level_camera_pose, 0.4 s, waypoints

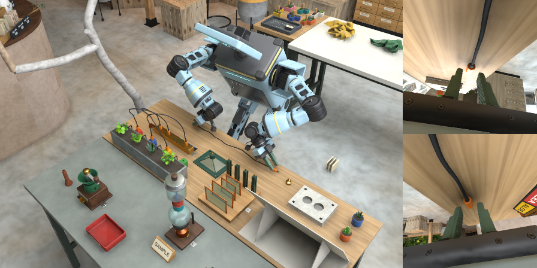R -93 1416 1709, -49 75 45, -69 -1 -73, 28. L 292 1415 1352, 49 74 -46, 69 0 72, 28. Base. Camera 1445, -3 66 75, 100 5 0
R477854677451575545431499427028 L573854588549574454569500572028 B500500500

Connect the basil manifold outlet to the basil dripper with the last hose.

R477858677451575545432499427028 L573857588549574454569500572028
